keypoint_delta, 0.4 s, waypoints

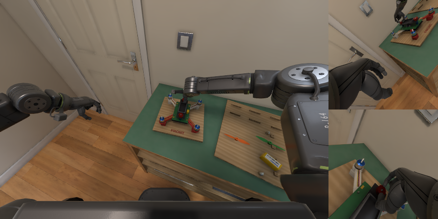R 123 468 468, 0 100 1, 18 -1 98, 10, tips 14 23 91, 15 54 91, 5 38 52, -8 36 47, -18 36 43. L -315 390 299, 0 100 0, -50 0 -87, 32, tips 13 -17 104, 20 -62 105, 5 -62 105, -8 -34 55, -18 -32 50. Base. Head 0 50. Camera 563, 0 77 64, 100 0 0

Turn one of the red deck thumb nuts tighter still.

R499502500500499509502500487t507516491i502485492m500500500r500500500l500500500 L500500500498500496502500504t500500500i500500500r500500500l500500499 B500500500
